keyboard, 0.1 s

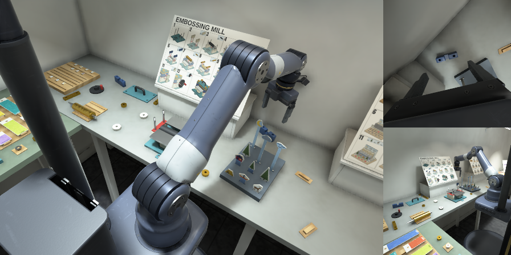R 366 579 763, -1 100 0, 53 0 -85, 100. Base. Camera 702, 3 66 75, 100 -5 0

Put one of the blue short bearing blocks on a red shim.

> d1 f21
